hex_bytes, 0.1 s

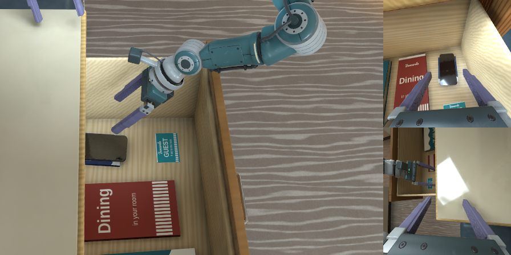R -192 892 996, 27 91 -32, -95 30 2, 80. L -61 1068 886, -62 79 -1, -1 0 100, 80. Camera 1208, 7 78 62, 100 -9 0

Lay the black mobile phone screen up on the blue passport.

8008008008008008000007FF7FE7F0800800800000
